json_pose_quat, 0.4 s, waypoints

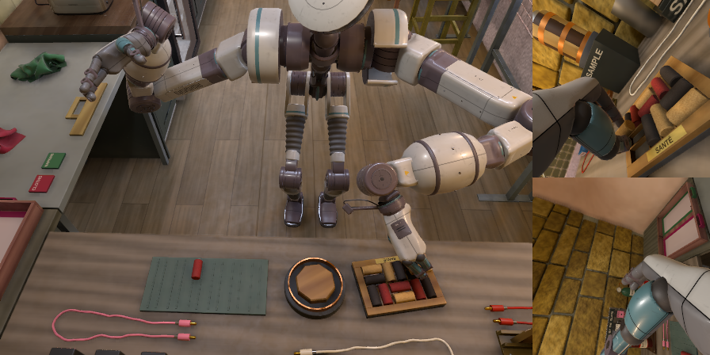R 526 -485 455, 92 37 15, 40 -86 -32, 119, tips 21 -14 152, 30 130 154, 6 130 155. L 753 255 63, 9 52 -85, -94 -23 -25, 8, tips 22 -39 153, 24 -78 155, 9 -56 79. Base. Camera 1211 -49 981, -61 -9 -78, -10 99 -4
{"right": {"position": [0.526, -0.485, 0.455], "rotation": [0.265, -0.650, -0.020, -0.712], "gripper": 0.119, "thumb": [0.021, -0.014, 0.152], "index": [0.030, 0.130, 0.154], "middle": [0.006, 0.130, 0.155]}, "left": {"position": [0.753, 0.255, 0.063], "rotation": [0.248, -0.776, 0.567, 0.122], "gripper": 0.008, "thumb": [0.022, -0.039, 0.153], "index": [0.024, -0.078, 0.155], "middle": [0.009, -0.056, 0.079]}, "base": [0.000, 0.000, 0.000]}

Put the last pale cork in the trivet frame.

{"left": {"position": [0.754, 0.253, 0.049], "rotation": [0.248, -0.777, 0.566, 0.123], "gripper": 0.000, "thumb": [0.023, -0.048, 0.151], "index": [0.025, -0.068, 0.152]}}
